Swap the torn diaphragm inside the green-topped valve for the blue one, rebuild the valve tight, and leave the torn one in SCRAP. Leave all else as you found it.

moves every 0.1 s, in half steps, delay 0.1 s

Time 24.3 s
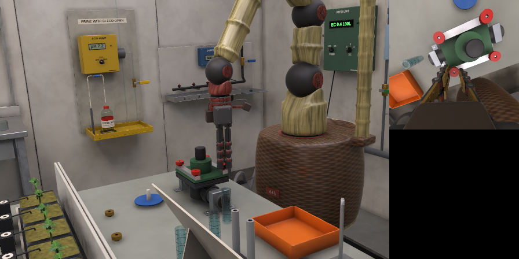C513 R517593546500600500477500597025e570441583

R498496500498370500500
R498496500498372500500
R498496500498372500500
R500496500498370500500
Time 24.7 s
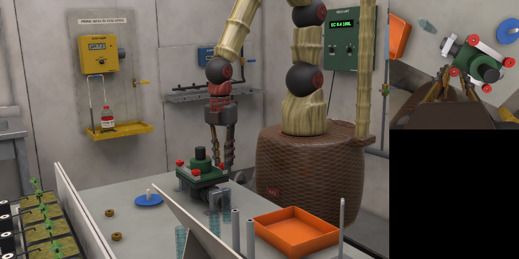C513 R517593546500600500410500543025e570441583

R500496500498370498500
R500496498498370498500
R500496498498370498500
R500496498498370500500
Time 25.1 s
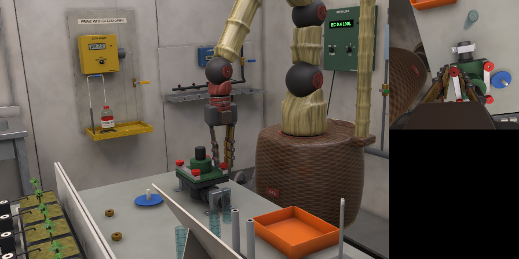C513 R517592546500600500406500466025e570441583

R502494498498370500500
R502494500498370500500
R502492500498370498500
R502490500498380498500
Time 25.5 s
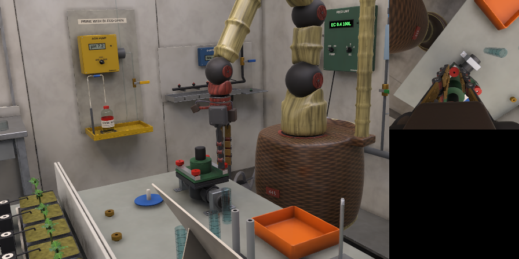C513 R517592546500600500479500402025e570441583

R502488500498422500500
R502490500498466500500
hold
hold
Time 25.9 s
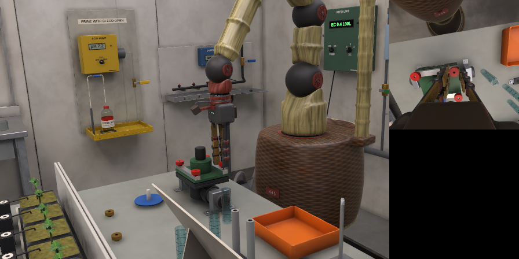C513 R517591546500600500536500407025e571440583

R502498500500502500500
hold
hold
R502498502
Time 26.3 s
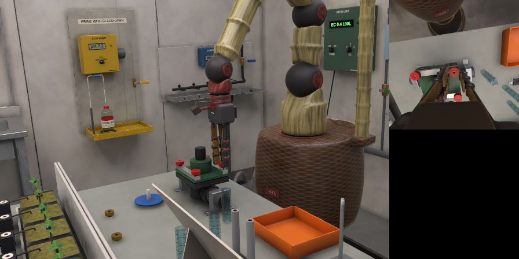C513 R517591546500600500536500407025e571440583

R502492502
R502480502
R500464508500522500500
R497448523500558500500
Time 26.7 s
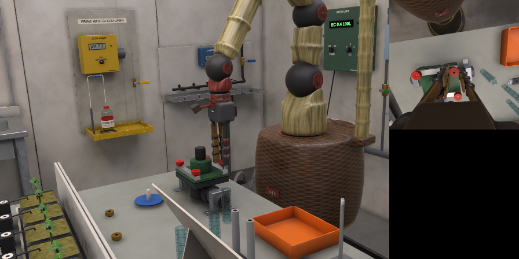C513 R517589546500600500535500406025e572440584

R493452555500592500500
R487472586500608500500
R483492609502614500500
R479498620502618500500
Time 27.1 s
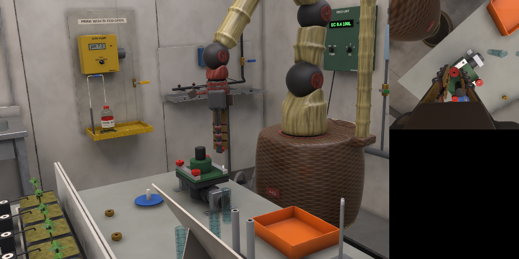C513 R515582558500600499473499404025e578437591

R478500623504622499500
R478500625504624499500
R483510616504624499500
R486524601504624499500
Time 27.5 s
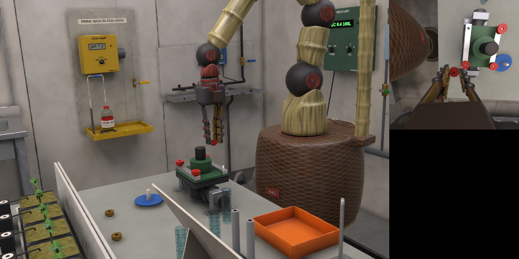C513 R511582582500600498410500456025e580436597

R491550575506622499500
R493576546506622499500
R498600523504624501500
R500614510502624502500
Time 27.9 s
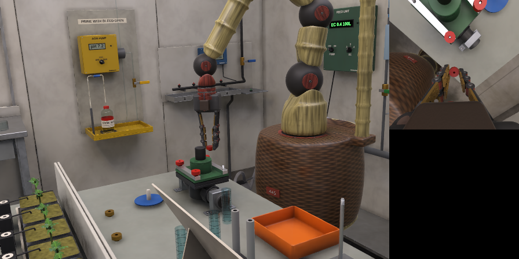C513 R509594595501600499408501539025e571439599

R503610504502612502500
R504596501502594502500
R504572499500564502500
R506550499500532502500
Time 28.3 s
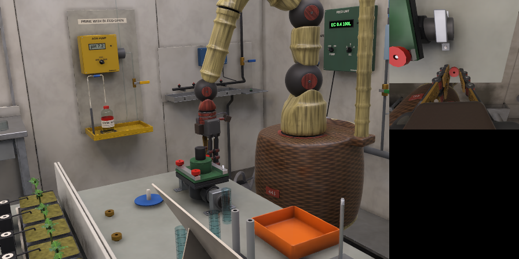C513 R509615596501600500458500591025e553449599

R504528499500510502515
hold
hold
hold
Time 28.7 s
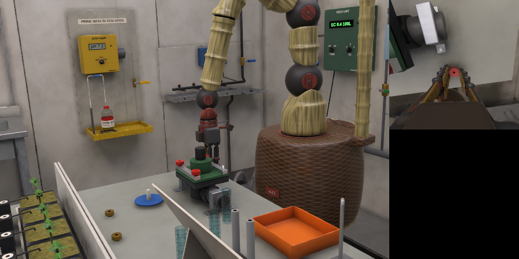C513 R509620596500600500466500594025e547454598

hold
hold
hold
hold
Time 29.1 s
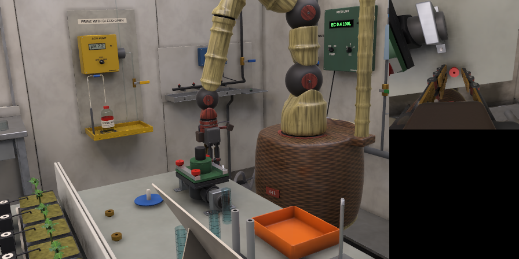C513 R509620596500600500465500594040e546454598

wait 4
R502498500
hold
hold
R502496500
hold
hold
R504478499
R502456500500506500500
R502428500500536500500
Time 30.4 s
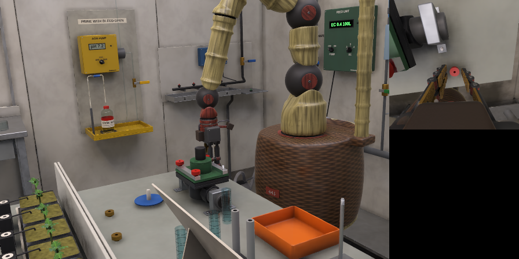C513 R509618596500600500465500594040e547453598

R502412502500572500500
R502398502500600500500
R500392498500612500500
R494396491500616498500
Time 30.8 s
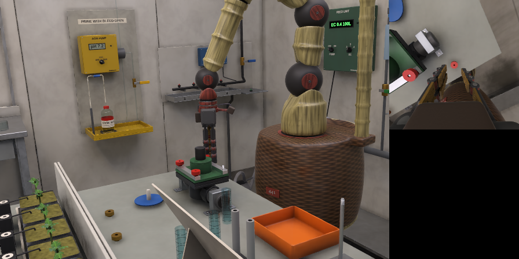C513 R509600596499600500516500599040e562444599

R486408480500616498500
R472432463502616498500
R460454445502616498500
R447476429500614500500
